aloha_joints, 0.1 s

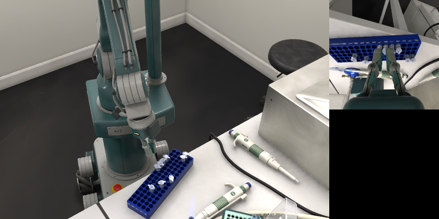R joints 1 4 126 13 41 -50, 416 26 74, 17 15 -97, -64 77 0, 5. Camera 1063 -104 820, -72 19 -67, 27 96 -1
[0.011, 0.064, 2.196, 0.227, 0.722, -0.869, 0.07]

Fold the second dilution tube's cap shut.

[-0.029, 0.051, 2.068, 0.086, 0.944, -0.718, 0.56]
